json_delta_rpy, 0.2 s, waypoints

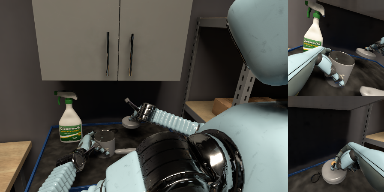R 660 110 131, 40 53 -75, 80 -60 0, 0, tips 18 72 127, 17 103 127, 6 62 80, -10 65 58, -22 63 51. L 563 266 43, 23 -78 -58, -97 -24 -7, 91, tips 16 -35 130, 25 -143 128, 6 -143 127, -11 -138 123, -28 -141 106. Camera -158 296 580, 90 -26 -36, -25 -97 8

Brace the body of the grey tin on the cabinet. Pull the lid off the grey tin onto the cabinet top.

{"right": {"position": {"x": 6.8, "y": -12.0, "z": -36.4}, "rotation": {"roll": 0.0, "pitch": 0.0, "yaw": -4.0}, "thumb": {"thumb_x": -2.0, "thumb_y": 9.0, "thumb_z": -3.0}, "index": {"index_x": 1.0, "index_y": -11.0, "index_z": -2.0}, "middle": {"middle_x": 1.1, "middle_y": 0.2, "middle_z": -4.8}, "ring": {"ring_x": -0.4, "ring_y": 0.5, "ring_z": -0.1}, "little": {"little_x": 0.8, "little_y": -0.1, "little_z": -0.3}}, "left": {"position": {"x": -0.1, "y": 0.2, "z": 0.3}, "grip": 0.70, "thumb": {"thumb_x": 0.0, "thumb_y": -7.8, "thumb_z": 0.6}, "index": {"index_x": -1.1, "index_y": 8.2, "index_z": 1.0}, "middle": {"middle_x": 0.0, "middle_y": 5.6, "middle_z": 0.8}, "ring": {"ring_x": 0.0, "ring_y": 0.6, "ring_z": 0.3}, "little": {"little_x": 0.1, "little_y": 0.0, "little_z": 0.0}}}
